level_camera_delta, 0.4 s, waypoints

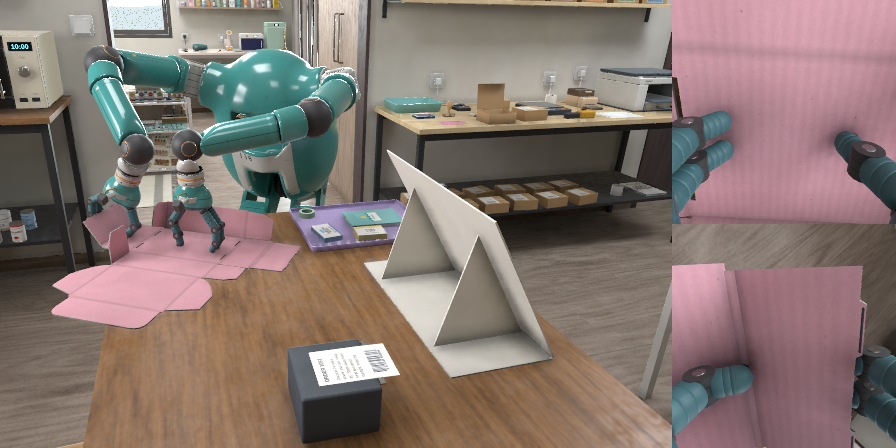R -552 522 1225, -44 89 12, -85 -46 25, 41, tips 0 -29 130, 12 29 131, -12 30 131. L -320 526 1155, 1 100 -1, -97 1 25, 72, tips 0 45 145, 12 -45 147, -12 -44 146. Base. Camera 545, 1 38 93, 100 -2 0

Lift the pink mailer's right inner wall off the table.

R508487499494500476503t500496500i500499500m500499499 L501518501500500499499t500501501i500501500m500503501 B501500500
